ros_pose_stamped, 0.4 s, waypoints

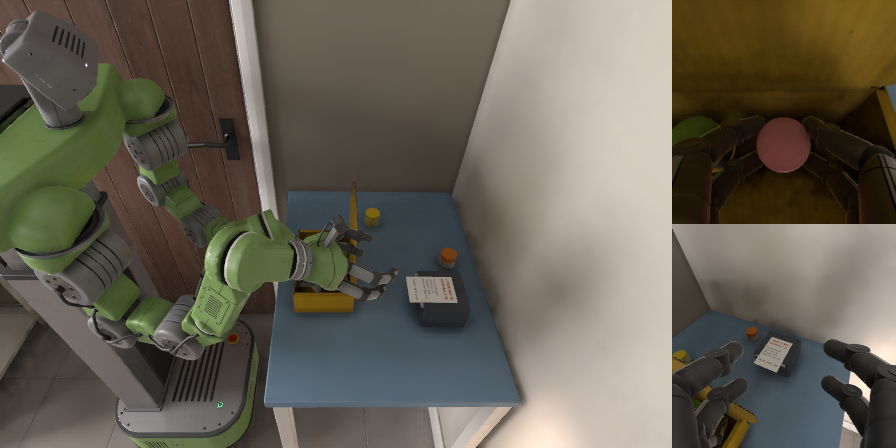R 600 -210 321, 80 37 -47, 42 -91 0, 70, tips 18 -43 147, 18 43 147, -18 43 147, -18 -43 147. L 547 -37 35, 68 -2 -73, -4 -100 0, 31, tips 19 23 147, 18 -24 146, -18 -26 147, -18 26 147. Base. Camera 520 -649 852, 2 71 -70, 100 -1 2
right_pose: {position: {x: 0.6000, y: -0.2099, z: 0.3211}, orientation: {x: -0.837, y: -0.185, z: -0.502, w: 0.112}}
right_gripper: {position: 0.0697}
right_thumb: {thumb_x: 0.0184, thumb_y: -0.0431, thumb_z: 0.1469}
right_index: {index_x: 0.0184, index_y: 0.0426, index_z: 0.1468}
right_middle: {middle_x: -0.0184, middle_y: 0.0426, middle_z: 0.1468}
right_ring: {ring_x: -0.0184, ring_y: -0.0426, ring_z: 0.1468}
left_pose: {position: {x: 0.5468, y: -0.0374, z: 0.0348}, orientation: {x: 0.931, y: -0.018, z: 0.365, w: 0.006}}
left_gripper: {position: 0.0307}
left_thumb: {thumb_x: 0.0188, thumb_y: 0.0226, thumb_z: 0.1466}
left_index: {index_x: 0.0184, index_y: -0.0241, index_z: 0.1461}
left_middle: {middle_x: -0.0184, middle_y: -0.0264, middle_z: 0.1470}
left_ring: {ring_x: -0.0184, ring_y: 0.0256, ring_z: 0.1467}
base: {forward: 0.0000, left: 0.0000, turn_left: 0.000}

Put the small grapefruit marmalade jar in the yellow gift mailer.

right_pose: {position: {x: 0.6000, y: -0.2099, z: 0.3212}, orientation: {x: -0.838, y: -0.185, z: -0.502, w: 0.111}}
right_gripper: {position: 0.0699}
right_thumb: {thumb_x: 0.0184, thumb_y: -0.0429, thumb_z: 0.1469}
right_index: {index_x: 0.0184, index_y: 0.0429, index_z: 0.1468}
right_middle: {middle_x: -0.0184, middle_y: 0.0429, middle_z: 0.1468}
right_ring: {ring_x: -0.0184, ring_y: -0.0429, ring_z: 0.1468}
left_pose: {position: {x: 0.5437, y: -0.0320, z: 0.0746}, orientation: {x: 0.929, y: -0.014, z: 0.371, w: 0.003}}
left_gripper: {position: 0.0511}
left_thumb: {thumb_x: 0.0188, thumb_y: 0.0352, thumb_z: 0.1466}
left_index: {index_x: 0.0184, index_y: -0.0355, index_z: 0.1461}
left_middle: {middle_x: -0.0184, middle_y: -0.0374, middle_z: 0.1471}
left_ring: {ring_x: -0.0184, ring_y: 0.0373, ring_z: 0.1468}
base: {forward: 0.0001, left: 0.0002, turn_left: 0.000}
